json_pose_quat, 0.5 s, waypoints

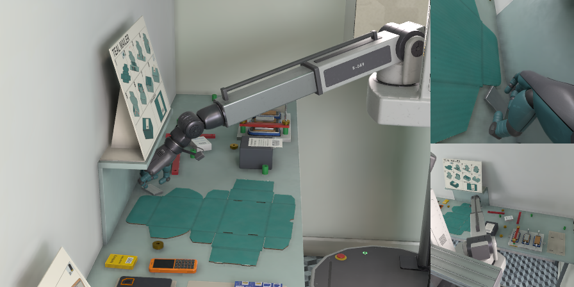R 794 477 15, 26 -22 -94, 64 77 0, 23, tips 16 19 106, 16 77 105, 6 36 87, -8 31 79, -18 32 70. Base. Camera 229 2392 941, 17 -91 -37, -98 -19 0
{"arm": {"position": [0.794, 0.477, 0.015], "rotation": [0.163, 0.333, 0.927, -0.060], "gripper": 0.023, "thumb": [0.016, 0.019, 0.106], "index": [0.016, 0.077, 0.105], "middle": [0.006, 0.036, 0.087], "ring": [-0.008, 0.031, 0.079], "little": [-0.018, 0.032, 0.070]}, "base": [0.000, 0.000, 0.000]}

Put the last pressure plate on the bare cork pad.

{"arm": {"position": [0.794, 0.477, -0.002], "rotation": [0.162, 0.335, 0.926, -0.060], "gripper": 0.022, "thumb": [0.016, 0.018, 0.105], "index": [0.016, 0.077, 0.104], "ring": [-0.009, 0.032, 0.078], "little": [-0.018, 0.033, 0.070]}}
